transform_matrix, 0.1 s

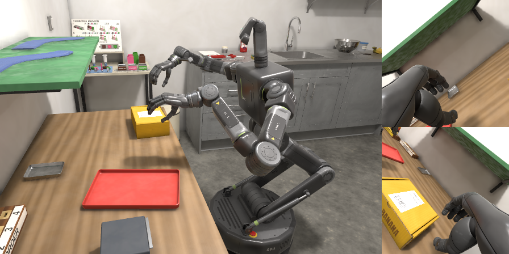R 512 -251 184, 34 19 -92, 78 49 39, 47, tips 15 16 124, 21 78 125, 4 77 125, -13 78 122, -28 80 109. L 575 185 182, 62 -12 -78, -76 16 -63, 46, tips 15 -16 125, 21 -77 125, 4 -77 125, -12 -78 121, -27 -80 110. Base. Camera 683 1194 595, -21 -88 -42, -97 23 2
right matrix: -0.522 0.782 0.342 0.512 0.853 0.487 0.188 -0.251 -0.019 0.390 -0.921 0.184; gripper: 0.047; thumb: 0.015 0.016 0.124; index: 0.021 0.078 0.125; middle: 0.004 0.077 0.125; ring: -0.013 0.078 0.122; little: -0.028 0.080 0.109
left matrix: -0.197 -0.762 0.616 0.575 -0.980 0.161 -0.115 0.185 -0.011 -0.627 -0.779 0.182; gripper: 0.046; thumb: 0.015 -0.016 0.125; index: 0.021 -0.077 0.125; middle: 0.004 -0.077 0.125; ring: -0.012 -0.078 0.121; little: -0.027 -0.080 0.110
base: 0.000 0.000 0.000

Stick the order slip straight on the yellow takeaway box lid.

right matrix: -0.491 0.788 0.373 0.509 0.871 0.453 0.190 -0.266 -0.019 0.418 -0.908 0.191; thumb: 0.014 0.015 0.124; little: -0.027 0.081 0.109
left matrix: -0.223 -0.771 0.597 0.588 -0.975 0.181 -0.131 0.218 -0.007 -0.611 -0.792 0.193; middle: 0.004 -0.078 0.125
